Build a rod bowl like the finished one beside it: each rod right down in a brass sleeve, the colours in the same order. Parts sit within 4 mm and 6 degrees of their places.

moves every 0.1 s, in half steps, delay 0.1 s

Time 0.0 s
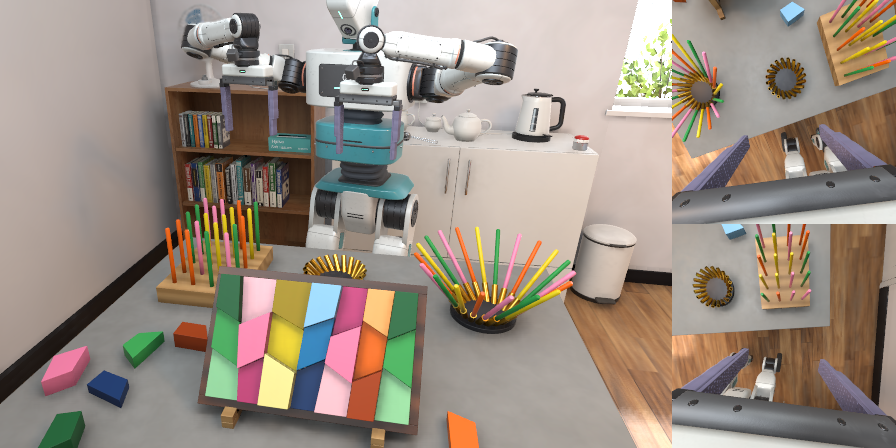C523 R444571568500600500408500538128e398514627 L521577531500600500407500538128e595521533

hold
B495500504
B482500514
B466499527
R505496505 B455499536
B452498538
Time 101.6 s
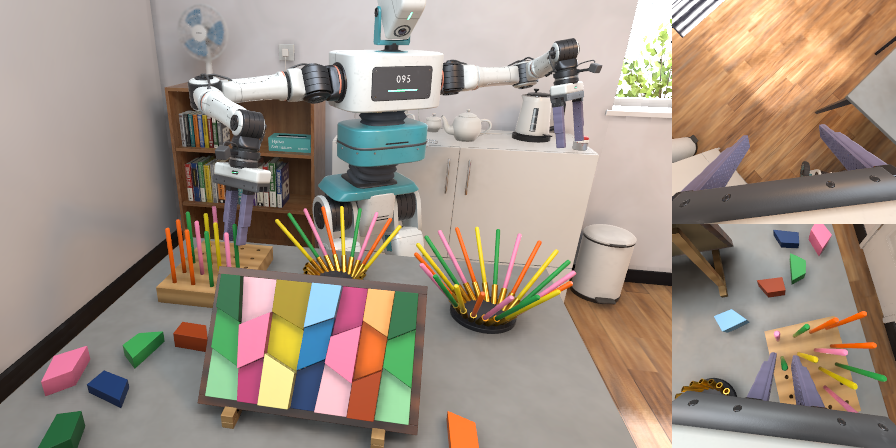C523 R443618492486597478415500552028e415545571 L679582592518597481427500431128e670540676

R500498500500500500500
hold
hold
hold
hold
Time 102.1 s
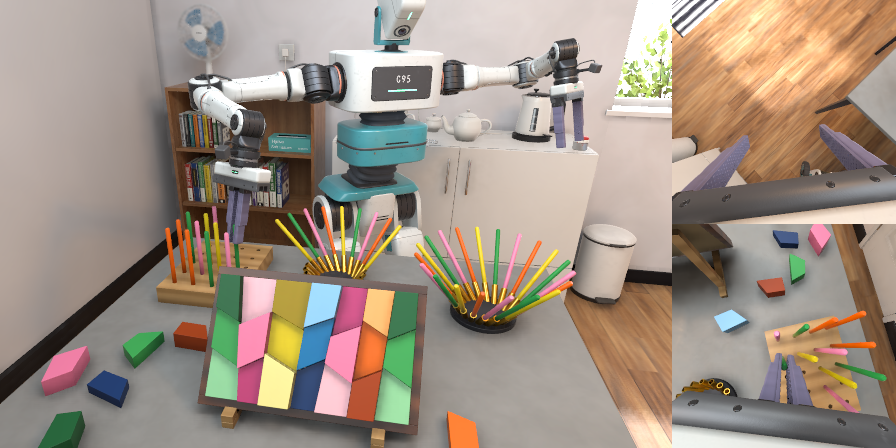C523 R444618492486597478415500553009e415545571 L679582592518597481427500431128e670540676

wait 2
R500488500
R500470500
R502450500
R504434501502498500500
R518426500503490505500
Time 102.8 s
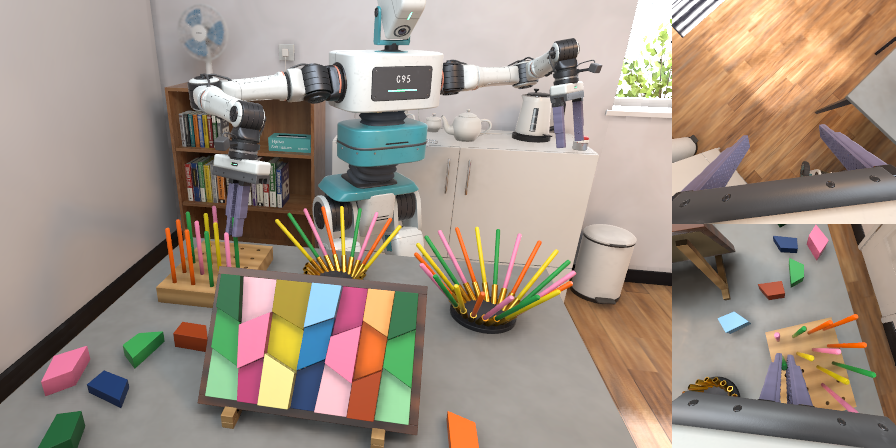C523 R444610492486597478415500553009e415545571 L679582592518597481427500431128e670540676

R539424501506480510500
R561432502509474514500
R579444506511472515500
R589456506511472515500
R593466507511470515500
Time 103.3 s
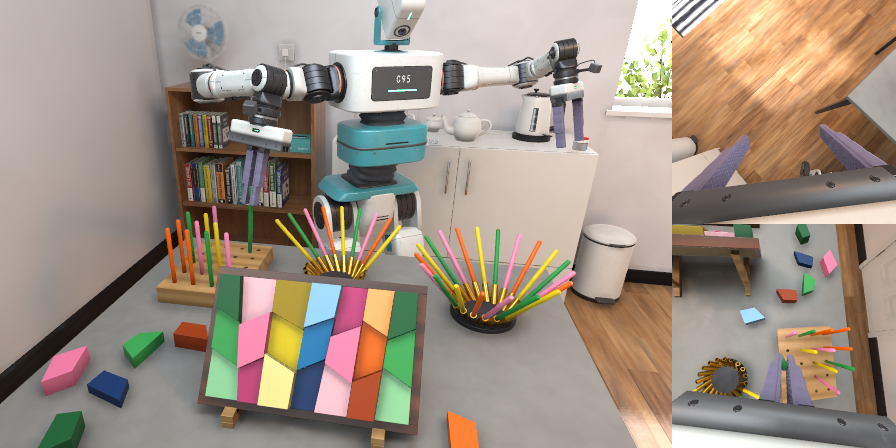C523 R458592493480596481407488533009e422535558 L679582592518597481428500431128e670540676

R595476507511470515500
R595482507511470515500e563448438
R597488508511470513500
R597492508511470513500
R595498507511470513500
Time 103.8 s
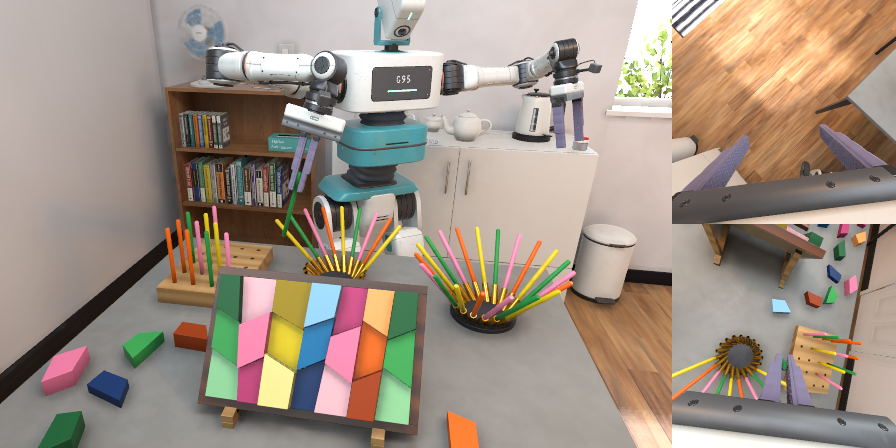C523 R484586495471594484404472504009e440523540 L679582592518597481428500431128e670540675

R595502505509470512500
R597506506509470514500
R597510506511470515500e601480461
R595514505511470513500
R595520505509470512500
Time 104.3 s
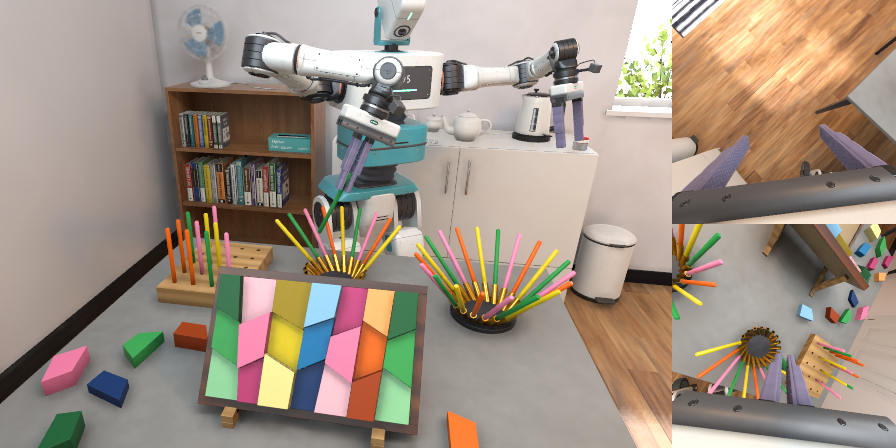C523 R510588497462591484412459474009e468518529 L679582592518597481428500431128e670540675

R596526503509470512500
R594532503509470514500
R590538502509470514500
R585548503509470512500
R574562500509472512500
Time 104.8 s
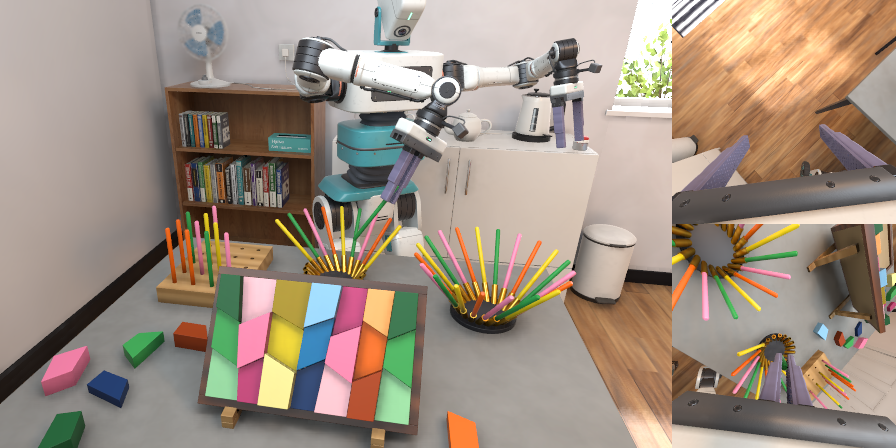C523 R536596498455587482429452448009e497523526 L679582592518597481428500431128e670540675

R558572499508474512500
R531566501506480508500
R510550502503486505500
R500526500502492500500
hold
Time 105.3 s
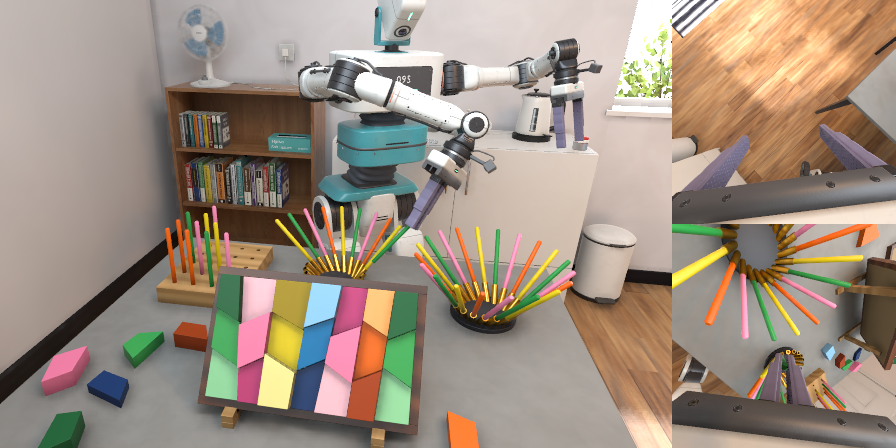C523 R546612498451584478445450433009e509532526 L679582591518597481427500431128e670540675

hold
hold
hold
hold
R490510500
R480520498
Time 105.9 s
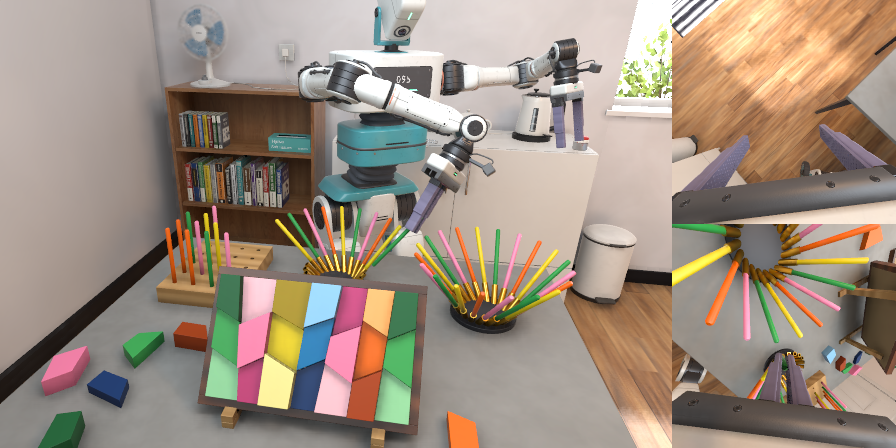C523 R546613498452585478445451432009e508532526 L679582592518597481427500431128e670540676

R478522497
R484518498
R488516499
R486518499
R480522499
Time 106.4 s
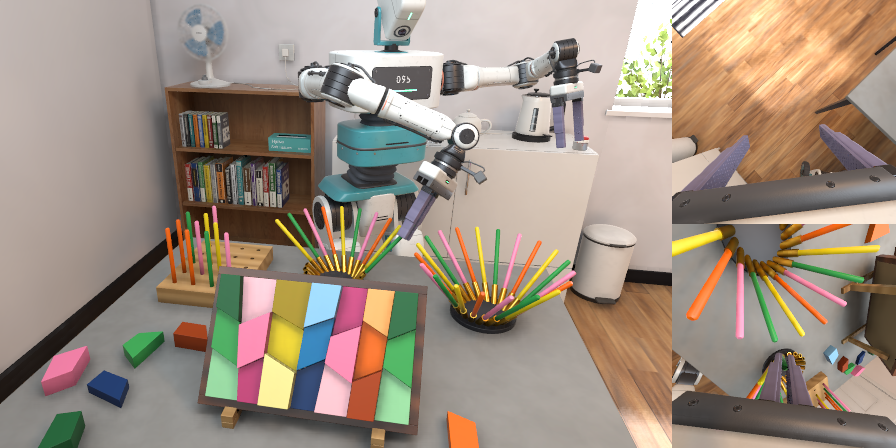C523 R541618497452585478445451432009e504534525 L679582592518597481427500431128e670540676

R475528501
R480526499
R484520498
R492510500500500500500
hold
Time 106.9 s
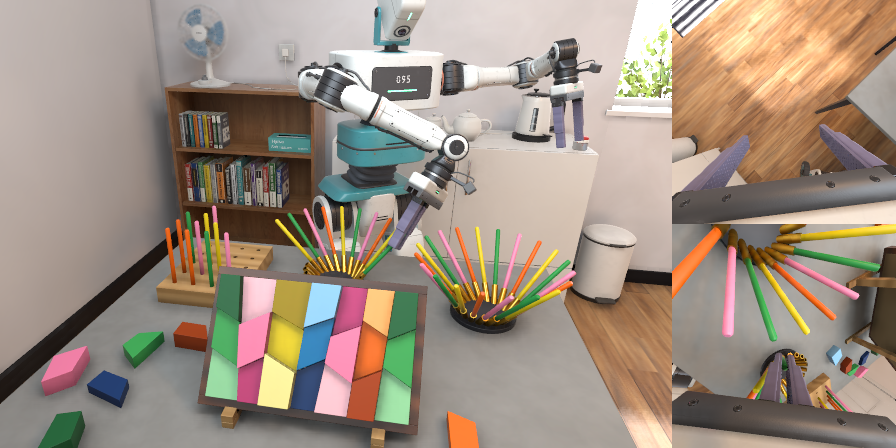C523 R536624497452585478445451432009e501537524 L679582592518597481427500431128e670540676

hold
R498502500
R498502500500500500519
hold
hold
hold
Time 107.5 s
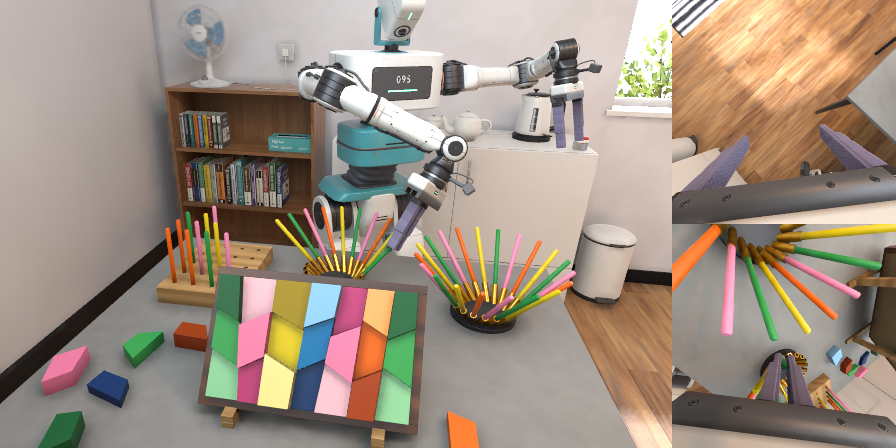C523 R536624497452585477445451432027e501537524 L679582592518597481427500431128e670540675

R502496502
R499478514497504497500e494476501
R492458525494510492500e478464499
R466440523492516488500
R439432515491520486500
